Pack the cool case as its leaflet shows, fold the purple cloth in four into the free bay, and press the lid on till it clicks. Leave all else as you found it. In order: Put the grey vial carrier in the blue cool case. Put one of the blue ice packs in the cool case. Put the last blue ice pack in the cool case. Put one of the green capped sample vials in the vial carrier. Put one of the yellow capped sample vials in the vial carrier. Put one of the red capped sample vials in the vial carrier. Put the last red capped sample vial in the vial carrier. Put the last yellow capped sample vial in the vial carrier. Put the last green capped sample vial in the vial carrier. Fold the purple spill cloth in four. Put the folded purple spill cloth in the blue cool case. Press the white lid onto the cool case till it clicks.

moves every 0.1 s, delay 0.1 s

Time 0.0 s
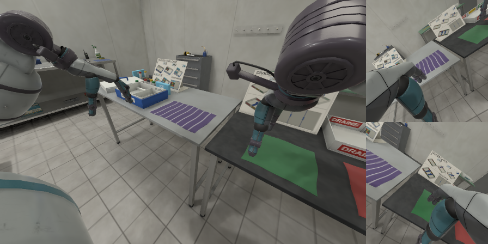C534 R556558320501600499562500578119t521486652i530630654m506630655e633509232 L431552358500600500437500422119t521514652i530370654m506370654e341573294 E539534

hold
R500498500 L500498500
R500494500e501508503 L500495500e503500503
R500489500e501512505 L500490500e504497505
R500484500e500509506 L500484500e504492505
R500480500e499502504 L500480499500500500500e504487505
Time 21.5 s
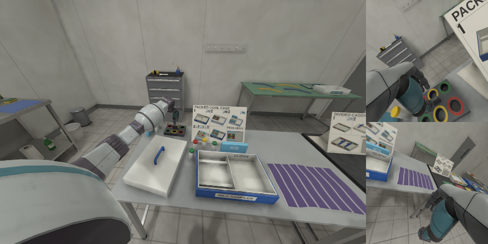C534 R643618237500600500562500578060t522518653i530598655m506598655e620539103 L481646473500600500484500401035t521470653i530414654m506414654e417607350 E539534

L499527501
L499524500
L500515500
hold
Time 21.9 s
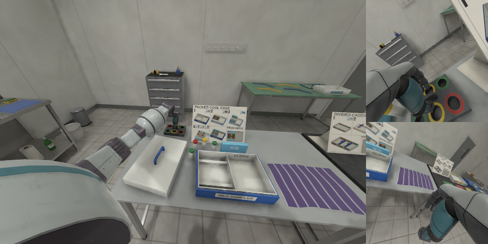C534 R643617237500600500562500578060t522518653i530598655m506598655e619539102 L480657474500600500485500401035t521470653i530414654m506414654e418610349 E539534

hold
hold
hold
Lt500496500i500503500m500503500
Lt500495500i500504500m500505500
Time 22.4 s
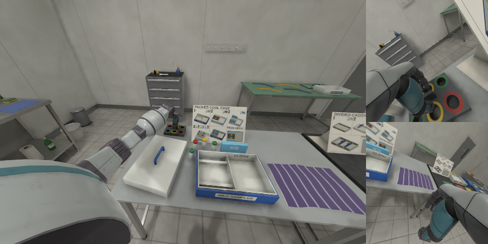C534 R643617237500600500562500578060t522518653i530598655m506598655e620539103 L480658474500600500485500401035t522470653i530414654m506414654e419610348 E539534

Lt500495500i500504500m500505500
Lt500496500i500504500m500505500
Lt500496500i500504500m500505500
Lt500496500i500504500m500505500
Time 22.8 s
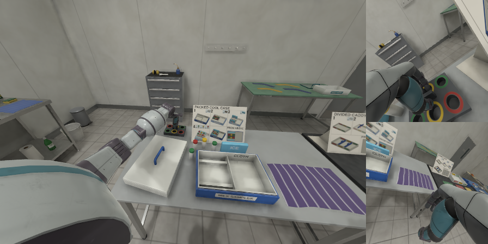C534 R643617237500600500562500578060t522518653i530598655m506598655e620539103 L480658474500600500485500401023t522464653i530420654m506421655e419610348 E539534

Lt500496500i500504500m500505500
Lt500496500i500504500m500505500
Lt499496500i500504500m500505500
Lt499500500i500505500m500505500
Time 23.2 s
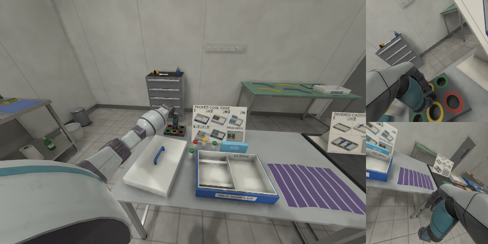C534 R643617237500600500562500578060t522518653i530598655m506598655e620539103 L480658474500600500485500401013t522459653i529425654m506427655e419610348 E539534

Li500505500m500502500
Li500505500m500500499
Li500505500
Lt501492498i500503499m500503499
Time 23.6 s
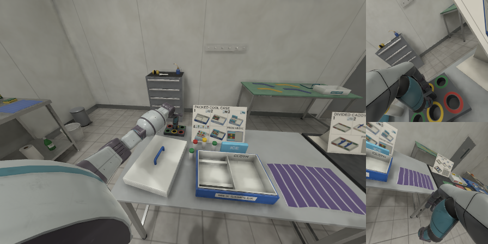C534 R643617237500600500562500578060t522518653i530598655m506598655e620539102 L480658474500600500485500401011t521460654i530430655m506429654e419610348 E539534

Lt502480494i500510496m500507498
Lt503470489i500516492m500510496
L500493499t504468487i499518491m501510495
L500480498i499519491m501511495
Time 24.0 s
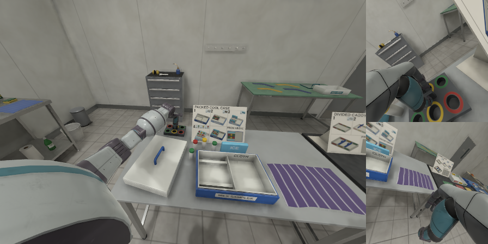C534 R643617237500600500562500578060t522518653i530598655m506598655e620539103 L480658474500600500485500401006t522457653i530431654m506431654e419610348 E539534

L500467490t503470488i499519492
L499460474
L499460460500499500500
L499460454
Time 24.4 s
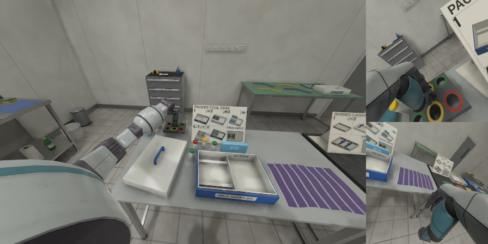C534 R643617237500600500562500578060t522518653i530598655m506598655e619539102 L480646467500600501485501401006t522457653i529430654m506431654e413609347 E539534

L503464452499499500500e469493490
L510470450e475493491
L518477449
L524481448498499500500
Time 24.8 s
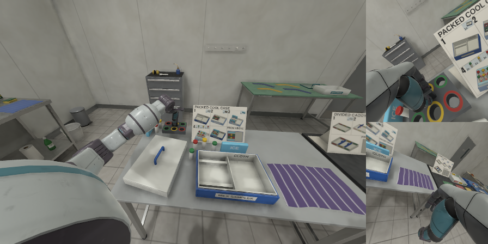C534 R643617237500600500562500578060t522518653i530598655m506598655e620539102 L483632447501600501487501401006t522457653i529430654m506431654e401607343 E539534

L528486448
L531489449
L534492450499499500500
L536495450
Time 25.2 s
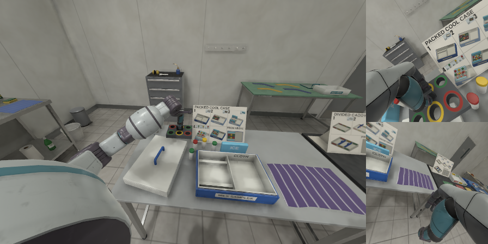C534 R643618237500600500562500578060t522518653i530598655m506598655e620539103 L495627427501600501488501401006t522457653i529430654m506431654e399609340 E539534

L537496451
L538496452499499501500e524513503
L539498453e528514504
L540499453e532515503
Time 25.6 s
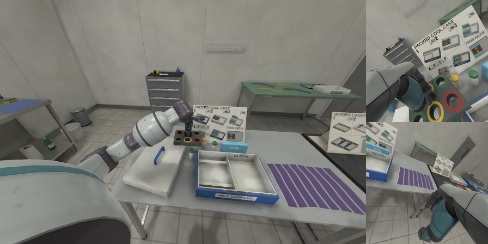C534 R643618237500600500562500578060t522518653i530598655m506598655e620539103 L509626408501600501489501401006t522457653i529430654m506431654e406615340 E539534

L540500453e535517501
L540498453499499500500e538517501
L539500452e540517500
L539501453e541517499
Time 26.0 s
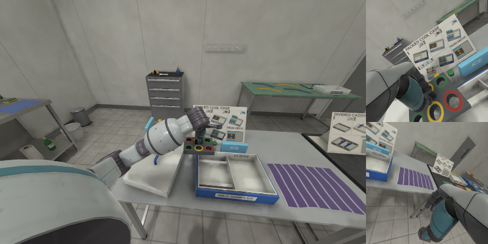C534 R643618237500600500562500578060t522518653i530598655m506598655e620539103 L525626389501600500490501400006t522457653i529430654m506431654e419621340 E539534

L538503455e541515497
L536505457499499500500e540515495
L531509462e535513493
L526512468e525507497
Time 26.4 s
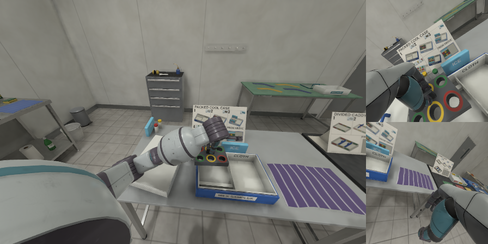C534 R643617237500600500562500578060t522518653i530598655m506598655e619539102 L540627371501600500492500400006t522457653i529430654m506431654e435627339 E539534

L519515477500500501500e513501500
L512519485e504502499
L506517493
L502510497t502471488m501512494
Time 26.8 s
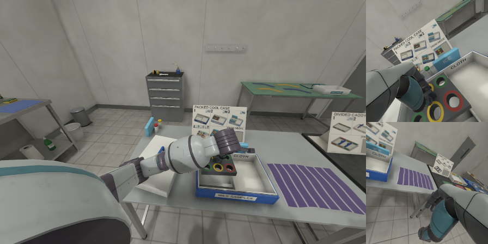C534 R643618237500600500562500578060t522518653i530598655m506598655e619539103 L547634363500600500492500400006t522457653i529430654m506431654e442629338 E539534

hold
hold
hold
L500500500
hold
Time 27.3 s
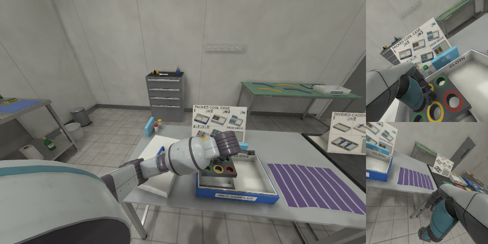C534 R643617237500600500562500578060t522518653i530598655m506598655e619539102 L547636362500600500492500400006t522457653i529430654m507431654e441630337 E539534

hold
L502504501501503500500
L503509501502505500500
L502513501502504500500
L499514501
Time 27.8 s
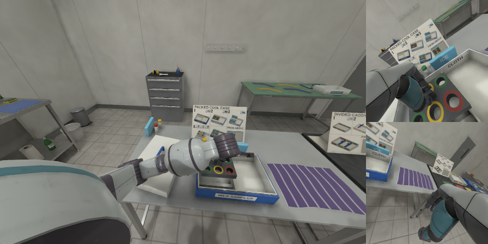C534 R643617237500600500562500578060t522518653i530598655m506598655e619539102 L548638363500600502487501401006t522457653i529430654m507431654e440630337 E539534

L498514501
L498515500
L499517499
L500519499
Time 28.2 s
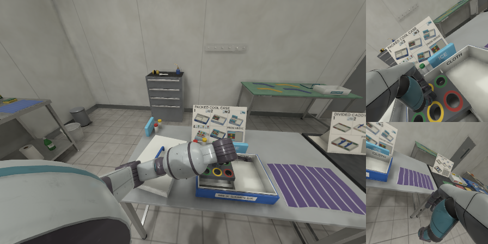C534 R643617237500600500562500578060t522518653i530598655m506598655e619539102 L547644363500600502487502401006t522457653i529430654m507431654e437632335 E539534

L501519500e494502496
L500520500
L501521500
L501521500t504470488m500510495
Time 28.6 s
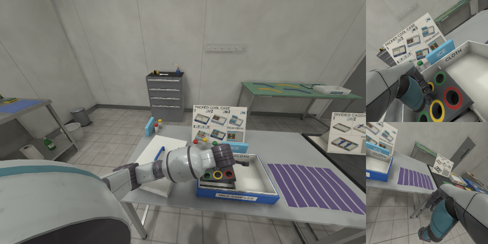C534 R643617237500600500562500578060t522518653i530598655m506598655e620539103 L548650364501600503487503401005t521457653i529431654m507431654e435633334 E539534

L501522500
hold
hold
hold
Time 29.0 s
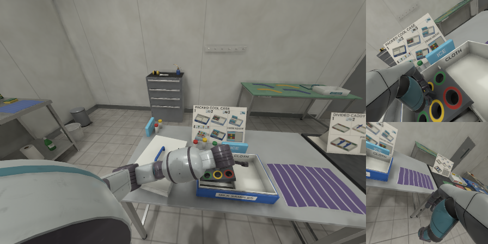C533 R643618237500600500562500578060t522518653i530598655m506598655e620539104 L548651365501600503487503401005t521457652i529431654m507431653e435634334 E539534

hold
L501514500
L501507500
L501501500
L501496500
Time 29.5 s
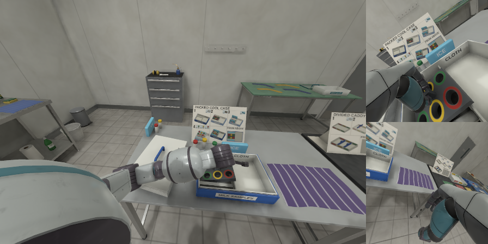C533 R643618237500600500562500578060t522518653i530598655m506598655e620539104 L548651364501600503487503401005t521457652i529431654m507431653e435634334 E539534

L501490500
L501484500e505494507
L501482500e505493508
L500484500
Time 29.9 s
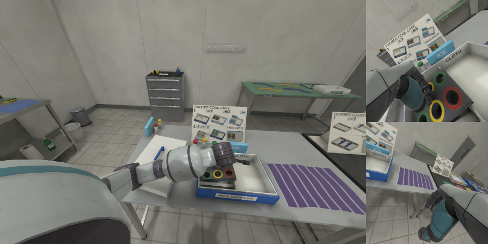C534 R643617236500600500562500578060t522518653i530598655m506598655e619539102 L548647363500600502487502401006t521457652i529431654m507431654e436633334 E539534

L500485499498498501500
L500488498497496502500
L500493498497496502500
L500497499
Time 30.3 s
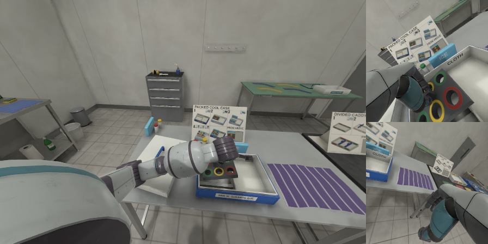C534 R643617237500600500562500578060t522518653i530598655m506598655e619539102 L548641363499600500489500401006t521457652i529431654m507431654e439631336 E539534

hold
hold
hold
hold
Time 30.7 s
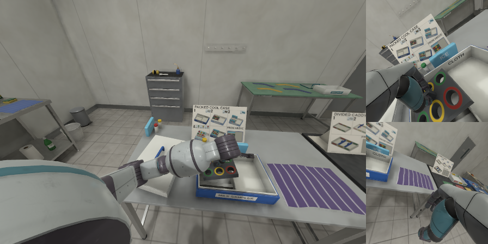C534 R643617237500600500562500578060t522518653i530598655m506598655e619539102 L548640362498600499491499400006t521457652i529431654m507431654e441631336 E539534

hold
L500501500
hold
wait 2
L501498500501500503500
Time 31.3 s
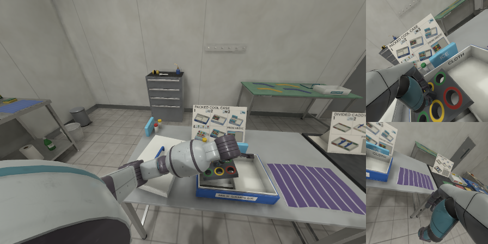C534 R643617237500600500562500578060t522518653i530598655m506598655e619539102 L548641363498600499491499400006t521457652i529431654m507431654e441632336 E539534

L502496499502501505500e507488512
L503494499502502507500e505471528
L503495499502503508500e501452542
L501495501502502508500e502438548
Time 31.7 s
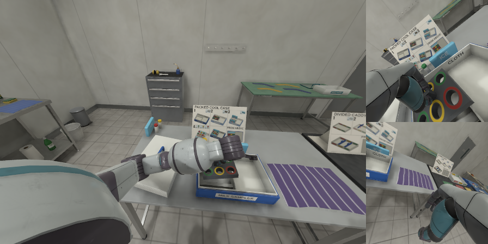C534 R643617237500600500562500578060t522518653i530598655m506598655e619539103 L548640362493600501490500401006t521457652i529431654m507431654e443627341 E539534

L501495501502502509500e506434545
L500495501501502510500e511436539
L500498501501502509500e514444530
L500504501500501506500e508467516
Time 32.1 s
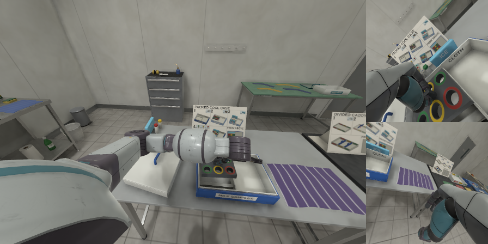C534 R643617237500600500562500578060t522518653i530598655m506598655e620539102 L548638363478597506487503401006t521457652i529431654m507431654e445602359 E539534

L499511501e502491504
L498516500e498504498
L497517500e496507497
L498517500e497506497
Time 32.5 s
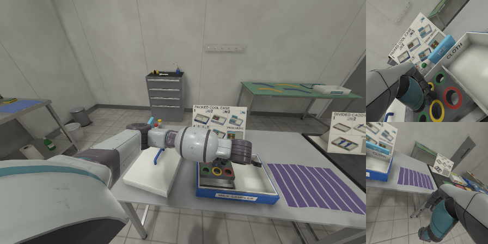C534 R643618237500600500562500578060t522518653i530598655m506598655e620539102 L547643363474597505486502401006t521457652i529431654m507431654e447595362 E539534

L499520500e497507496
L500521499e499508496
L501520500e499508496
L500521500e499508496
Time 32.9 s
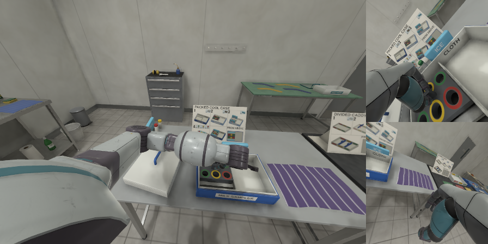C534 R643617237500600500562500578060t522518653i530598655m506598655e619539102 L547651363475597505486502401006t521457652i529431654m507431654e446597361 E539534

L500518500e499506497
L500510500
hold
hold
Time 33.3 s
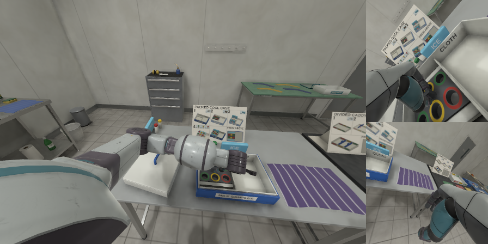C534 R643617237500600500562500578060t522518653i530598655m506598655e620539102 L547657363475597505486502401006t521457652i529431654m507431654e446600360 E539534

Lt503472489i500519492
L500501500t501486496i500509497m500505498
Lt501500500i501500500m500501500
Lt500501500i500499500m500499500
hold
Li500499500m500499500
Lt500501500i500499500m500498500
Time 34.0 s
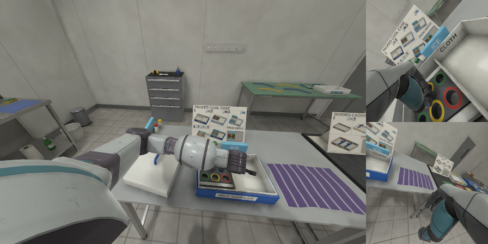C534 R643617237500600500562500578060t522518653i530598655m506598655e620539103 L547657363475597505486502401010t521459653i528428655m506429654e445600360 E539534

Lt500505500i500494500m500494500
Lt500509500i500489500m500489500
Lt500507500i501491500
Lt500503500
hold
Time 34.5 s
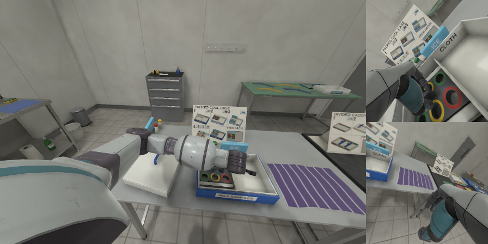C534 R643617237500600500562500578060t522518653i530598655m506598655e620539102 L547657363475597505486502401027t521467653i529419655m506419654e445600360 E539534

Lt501499500
L500492500m499500500
L500480500t500501500i500499500m499499500
L506471506t500504500i500496500m500495500
L516470515t500508500i500492500m500492500
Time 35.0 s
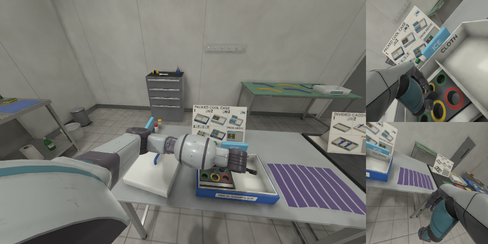C534 R643617237500600500562500578060t522518653i530598655m506598655e619539102 L547654363475597505486502401029t521467653i530418655m506418654e445599360 E539534

L527475526500499498500t500510500i500490500m500490500e519486507
L534481534499498495500i500492500e519488506
L537486538499498492500m500496500e518491504
L537487540499499491500e518494502
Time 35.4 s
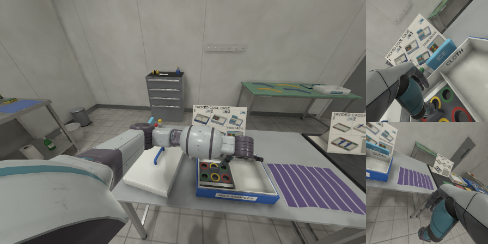C534 R643617237500600500562500578060t522518653i530598655m506598655e620539103 L554644371477597505487502401047t521475653i530408655m506408654e452594363 E539534

L537487540499499491500e520494502
L538488539499499492500e522494501
L538490539499499492500e524494500
L539490539499499491500e523494499
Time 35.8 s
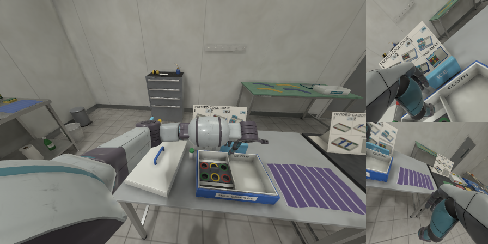C534 R643617237500600500562500578060t522518653i530598655m506598655e620539102 L570639386487599502489501401051t521478653i530406655m506406654e461591364 E539534

L535492537500498491500e522495499
L530494531500499493500
L524498525500499495500
L519501519501500497500
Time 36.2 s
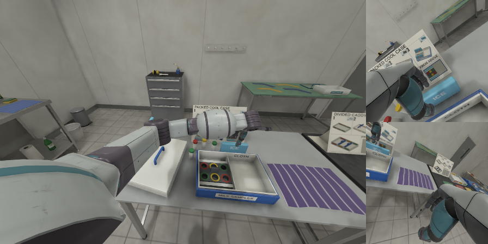C534 R643618237500600500562500578060t522518653i530598655m506598655e620539103 L586635403497600500492499400052t521478653i530406655m506406654e470589363 E539534

L512503512
L506503505
hold
hold
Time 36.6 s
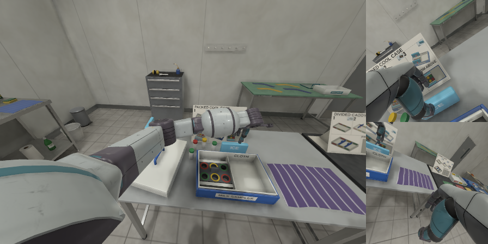C534 R643618237500600500562500578060t522518653i530598655m506598655e619539103 L591636409500600500492500400052t521478653i530406655m506406654e476589362 E539534

hold
hold
hold
L498509501
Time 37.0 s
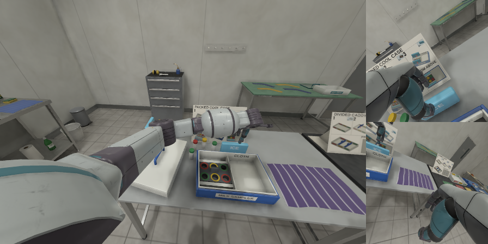C534 R643617237500600500562500578060t522518653i530598655m506598655e620539103 L591636409500600500492500400052t521478653i530406655m506406654e476589362 E539534

L495519502
L494527502499500500500
L496526502e496508498
L498525501
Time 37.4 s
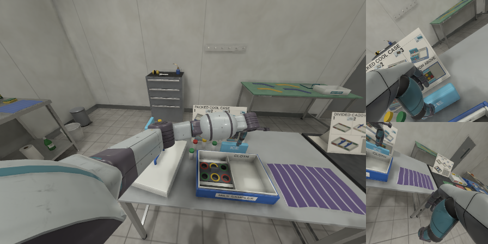C534 R643617237500600500562500578060t522518653i530598655m506598655e620539103 L590643409500600500492500400052t521478653i530406655m506406654e474592362 E539534

L500522500
L501513499
hold
hold
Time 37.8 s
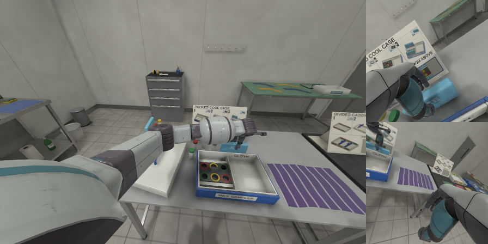C534 R643617237500600500562500578060t522518653i530598655m506598655e619539102 L590650409500600500492500400052t521478653i530406655m506406654e474595360 E539534

L499501500
hold
hold
hold
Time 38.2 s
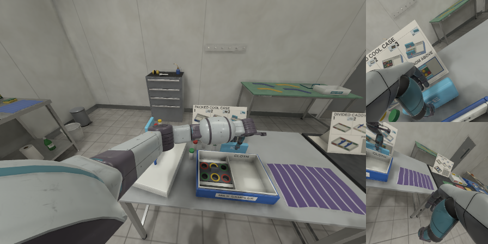C534 R643617237500600500562500578060t522518653i530598655m506598655e619539102 L589651409500600500492500400052t521478653i530406655m506406654e474595360 E539534

L500499500
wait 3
Lt500498500i500502500m500501500
Lt500494500i500505500m500505500
Lt500495500
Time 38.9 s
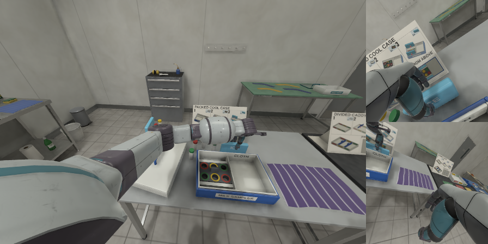C534 R643617237500600500562500578060t522518653i530598655m506598655e619539102 L589650409500600500492500400051t521477653i530406655m506406654e474595360 E539534

Lt500496500i500505500m500505500
Lt500497500i500505500m500505500
Li500505500m500505500
Lt500497500i500505500m500505500
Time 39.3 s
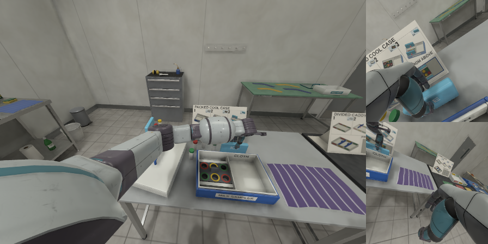C534 R643617237500600500562500578060t522518653i530598655m506598655e619539102 L589650409500600500492500400040t521472653i530412655m506412654e474595360 E539534

Lt500497500i500505500m500505500
Lt500497500i500505500m500505500
Lt500497500i500505500m500505500
Lt500496500i500505500m500499500
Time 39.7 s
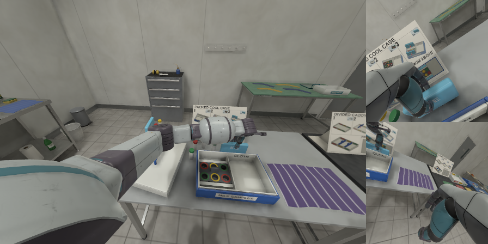C534 R643617237500600500562500578060t522518653i530598655m506598655e619539102 L589650409500600500492500400030t522469653i529418655m506418654e474595360 E539534

Lt500495499i500503499m500501499
Lt501483496i500510497m500505498
Lt503473492i500518494m500510497
L500498500t503471490i500520492m501510496
L500488500t503470490i499521492m501512496
